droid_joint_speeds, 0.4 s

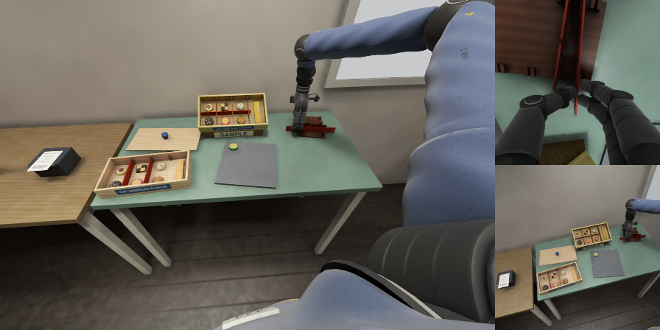R joints 114 54 -133 80 -72 20 -40, 791 -616 47, -7 3 -100, -88 46 7, 0, tips 0 -12 176, 15 10 178, -15 10 178. Torso joints 635. Base. Camera 130 -42 631, 63 -29 -72, -42 -91 0

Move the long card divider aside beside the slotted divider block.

[0.01, 0.00, 0.00, 0.00, -0.01, 0.01, 0.00, 1.00, 0.000, 0.016, -0.009, 0.000, -0.011, -0.005, 0.000, -0.010, -0.005, 0.000, 0.000, 0.000, 0.000]
